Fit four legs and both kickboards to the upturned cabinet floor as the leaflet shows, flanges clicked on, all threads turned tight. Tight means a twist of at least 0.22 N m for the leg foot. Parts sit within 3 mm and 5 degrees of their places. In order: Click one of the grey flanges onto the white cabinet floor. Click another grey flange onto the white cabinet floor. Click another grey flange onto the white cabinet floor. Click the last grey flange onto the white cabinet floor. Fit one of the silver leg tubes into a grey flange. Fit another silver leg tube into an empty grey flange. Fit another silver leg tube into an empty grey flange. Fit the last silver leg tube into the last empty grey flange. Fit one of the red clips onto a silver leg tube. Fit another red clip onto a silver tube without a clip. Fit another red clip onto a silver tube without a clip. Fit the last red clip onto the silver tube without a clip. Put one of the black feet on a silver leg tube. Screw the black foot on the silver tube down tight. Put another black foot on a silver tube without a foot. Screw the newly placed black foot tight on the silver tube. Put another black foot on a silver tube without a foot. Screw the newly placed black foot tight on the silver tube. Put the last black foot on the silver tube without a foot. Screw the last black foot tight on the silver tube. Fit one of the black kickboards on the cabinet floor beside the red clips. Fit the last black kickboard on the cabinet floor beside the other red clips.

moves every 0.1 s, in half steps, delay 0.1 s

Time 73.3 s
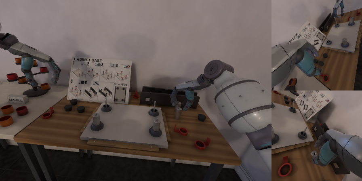C525 R567585395501600501438500578041t521527653i533589654m509589654e594571272 L400552381501600500430501428052t521478654i534406655m509406654e300529288

R502542500t500504500
R502530500t501512498i500495499m500495499
R500516500t500501500i500498500m500498500
Rt500505499i500497500m500497500
Rt499495501i500501501m500501501
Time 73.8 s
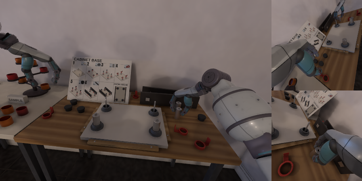C525 R567593395500600501438499578032t522534653i533586654m509585654e593576270 L400552381501600500430501428052t521478654i534406655m509406654e300529288

Rt500500501i500499500m500498500
Rt500504500i500495500m500495500
Rt500509500i500492500m500491500
Rt500510500i500490500m500490500
Rt501505498i500498499m500499499
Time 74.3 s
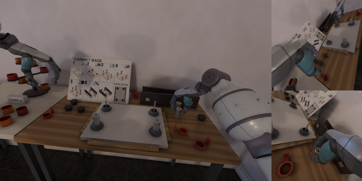C525 R567593395501600501438499578025t521535654i534581655m509580655e593576270 L400552381501600500430501428052t521478654i534406655m509406654e300529288

Rt502518494i499494497m499495496
Rt503530489i498489495m499489494
Rt503531488i497485495m499487494
Rt503530489i497484495m499485494
Ri497483495
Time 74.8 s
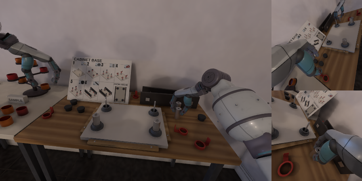C525 R567593395501600501438499578021t522539652i534581654m509580654e593576270 L400552381501600500430501428052t521478654i534406655m509406654e300529288

hold
Rm500486495
hold
R500496500
R500478500
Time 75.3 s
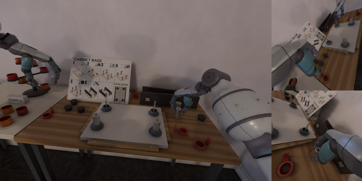C525 R567593395501600501438499578021t522539653i534581654m508579654e593576270 L400552381501600500430501428052t521478654i534406655m509406654e300529288

R498454500
R482430501
R462418502
R438414504
R420420505e483464535
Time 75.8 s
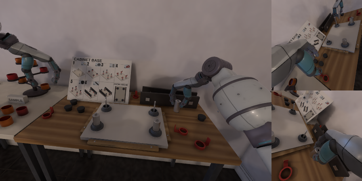C525 R562579395500600501438499579021t522539653i534581654m508579654e593571273 L400552381501600500430501428052t521478654i534406655m509406654e300529288

R408430507e477468536
R406438507e474472539
R406456507e470484537
R414474506t502529489e473492531
R436498504
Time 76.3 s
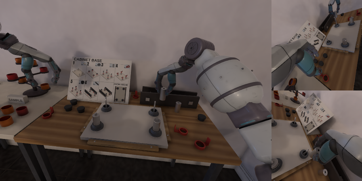C525 R539564396501600501438500579021t522539653i534581654m508579654e587564282 L400552381501600500430501428052t521478654i534406655m509406654e300529288

R464516502
R486518500
R496508501
hold
hold
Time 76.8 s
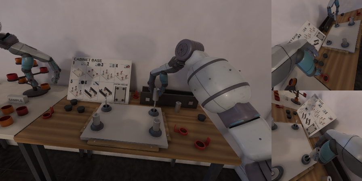C525 R532566397501600501438500579021t522539653i534581654m508579654e584565284 L400552381501600500430501428052t521478654i534406655m509406654e300529288

R500500500
R500504498
R502508498
R500510500
R500510500
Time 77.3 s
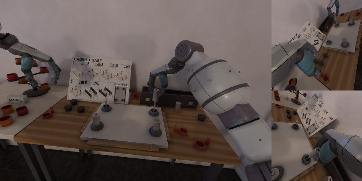C525 R532567397501600501438499578021t522539653i534581654m508579654e584566284 L400552381501600500430501428052t521478654i534406655m509406654e300529288

R500510500
R500510500
R500510500
R500512500
Rt501529490
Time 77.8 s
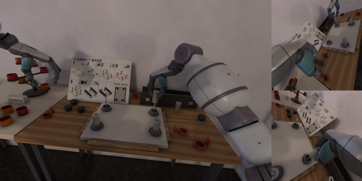C525 R532570397501600501438499578021t522539653i534581654m508579654e584568283 L400552381501600500430501428052t521478654i534406655m509406654e300529288

hold
hold
R500514500
R502532500
R502552500
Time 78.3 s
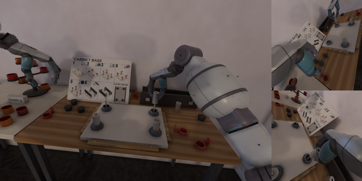C525 R532572397501600501438499578021t521538653i534581654m508579654e584568283 L399552381501600500430501428052t521478654i534406655m509406654e300529288

R502556500
R500556500
R500548500
R500538500
R500528500
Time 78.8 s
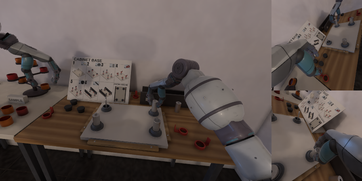C525 R532585397501600501438500578021t521538653i534581654m508579654e584576280 L400552381501600500430501428052t521478654i534406655m509406654e300529288

hold
R500506500
hold
hold
R500500500
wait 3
Rt502525491i498486496m500488495
Rt501511497i499494498m500495498
Rt500499500i500501500m500500501
Rm500501500
Ri500501500
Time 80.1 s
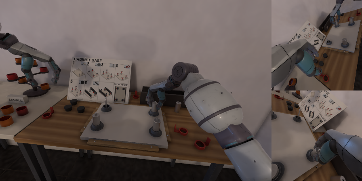C525 R532588397500600501438499578025t521536653i534582654m508580655e584578279 L400552381501600500430501428052t521478654i534406655m509406654e300529288

Rt500500499m500501499
Rt500499500i500502500m500502500
Rt500496500i500504500m500504500
Rm500504500
Rt500497500i500502500m500502500
Ri500499500
hold
Rt501499500m501500500
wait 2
R500480502
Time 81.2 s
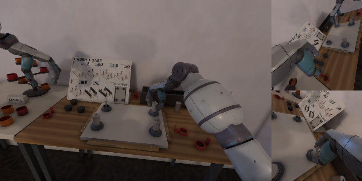C525 R532588397501600501438499578034t521531653i534585654m509585654e584578279 L400552381501600500430501428052t521478654i534406655m509406654e300529288

R500456502
R504424501
R513410504500496500500t500497500i500503500m500503500
R541412516500484500500t500496500i500504500m500504500
R571434527498472500500m500503500
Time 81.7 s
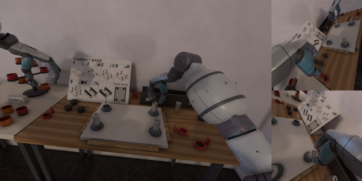C525 R533575397501600501437499578035t521530653i534586654m509586654e584571282 L400552381501600500430501428052t521478654i534406655m509406654e300529288

R597468535498464500500
R606498540500460500500
R604520540500460500500
R597530539500462500500
R580536532500468498500
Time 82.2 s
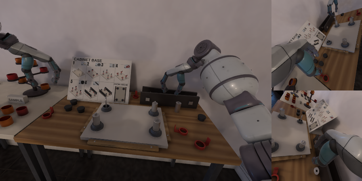C525 R556568405500600501417499556042t521527653i534589654m509589654e580556290 L400552381501600500430501428052t521478654i534406655m509406654e300530288

R567540528500474498500
R550544520501482496500
R528544512501490496500
R511540502
R502524500
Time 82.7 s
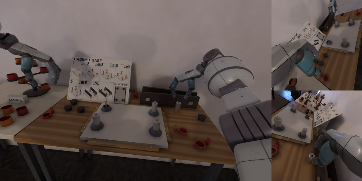C525 R571578411499600501407499537042t521527653i534589654m509589654e570543300 L399552381501600500430501428052t521478654i534406655m509406654e300529288

R500508500
hold
hold
R498518500498500500500
R498536500
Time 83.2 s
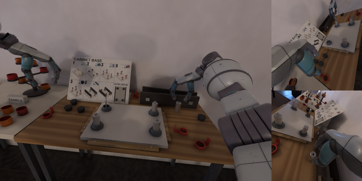C525 R571580411501600501407500537042t521527653i534589654m509589654e570545300 L400552381501600500430501428052t521478654i534406655m509406654e300529288

R498550500
R498550500t500502500i500499500m500499500
R500542498t500503500
R500530500t501513498i499494499m499494499
R500514500t500501500i500498500m500498500
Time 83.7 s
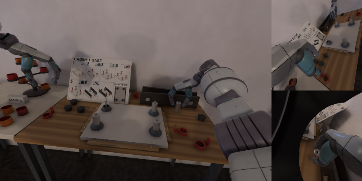C525 R571591411500600500407500537039t521528653i534588654m509588654e569550299 L400552381501600500430501428052t521478654i534406655m509406654e300530288

Rt500507499i499496500m500496499
Rt499495501i500501501m500501501
Rt500498501i500500501m500500501
Rt500496501i501497500m500497501
Ri500493500m500492500
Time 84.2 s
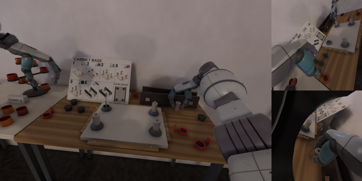C525 R571593411500600500407500537033t521532653i533585655m509585655e569551299 L400552381501600500430501428052t521478654i534406655m509406654e300529288

Ri500490500m500490500
Ri500494500m500499500
Ri500494500
Rt501508499i499497499m500496499
Rt501519496i499493497m499490497
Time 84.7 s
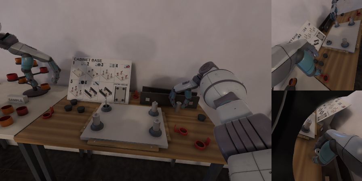C525 R571593411500600500407500537028t521530653i534576655m509579655e569551299 L400552381501600500430501428052t521478654i534406655m509406654e300529288

hold
Ri499492497
Rt502519495i498490497m500491496
Rt503522493i498488496m500490495
hold
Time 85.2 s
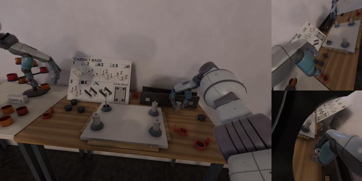C525 R571593411500600500407500537023t521533653i534576655m508576654e569551299 L400552381501600500430501428052t521478654i534406655m509406654e300529288

hold
R492476499
R482454499
R455432497e513492494
R430430493t503523494i497487496m500489496e515502492
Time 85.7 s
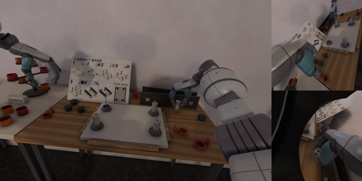C525 R569589411500600500407500537022t521534652i535576654m509576654e570551299 L400552381501600500430501428052t521478654i534406655m509406654e300529288

R407432491t503526492i497486495m500487495e511512492
R397444488t503529491i497484495m499486494
R387452490t504531490i497484494m499485493
R383456490
R381460491
